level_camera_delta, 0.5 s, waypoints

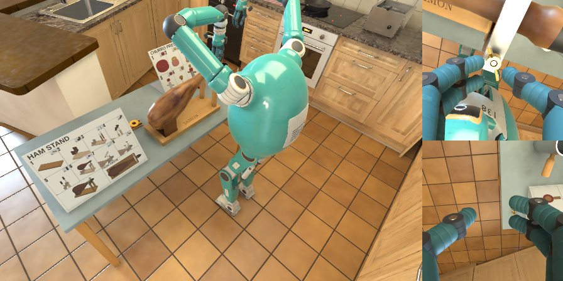R 214 646 1608, -4 100 0, -71 -2 -71, 34, tips 0 -26 145, 12 25 147, -12 25 147. L 67 659 1161, 1 100 -1, 46 0 89, 18, tips 0 18 145, 12 -17 146, -12 -17 146. Base. Camera 1788, 3 75 66, 100 -5 0

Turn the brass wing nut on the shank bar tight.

R500500500500500500501t500499500i500500500m500500500 L500506500500505500501t500500500i500500500m500500500 B500500500
